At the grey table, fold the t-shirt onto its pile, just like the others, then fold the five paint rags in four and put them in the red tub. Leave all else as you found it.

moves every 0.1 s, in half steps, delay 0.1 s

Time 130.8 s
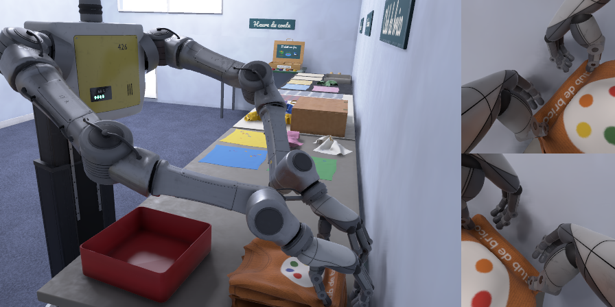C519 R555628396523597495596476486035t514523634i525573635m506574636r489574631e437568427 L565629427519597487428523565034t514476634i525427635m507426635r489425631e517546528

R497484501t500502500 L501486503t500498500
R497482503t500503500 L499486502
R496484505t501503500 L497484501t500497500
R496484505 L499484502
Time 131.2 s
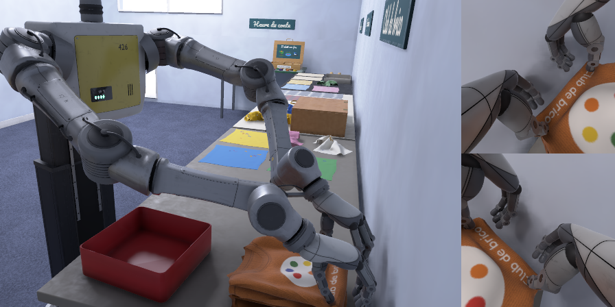C519 R556625395523597495596476486032t514525635i525573635m506574636r489574631e436567425 L566626427519597487428523565032t514475635i525427635m507426635r489425631e519543529

R497484503t500502499 L499484502e498484493
R497484503 L499486502t500499499e498486495
R499484504 L499486502e498488495
R499488504 L499488504e498490493
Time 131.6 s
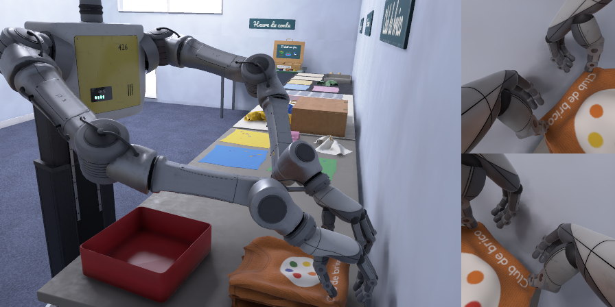C519 R556622395523597495596476486030t515528634i525573635m506574636r489574631e435567424 L566623426519597486428523565030t515473635i525427635m507426635r489425631e519540529

R497494503
hold
L497502501
hold
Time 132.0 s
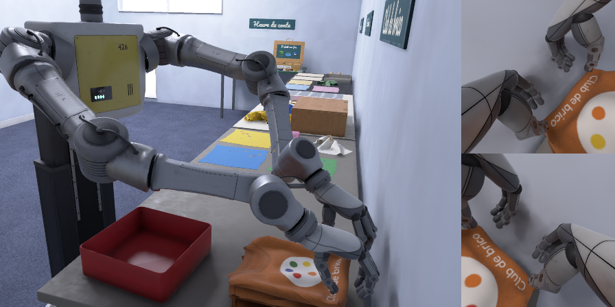C519 R556621395523597495596476486030t515528634i525573635m506574636r489574631e435566423 L566621427519597486428523565030t515473634i525427635m507426635r489425631e519539529

hold
hold
R493498506 L497500503
hold
R494500504
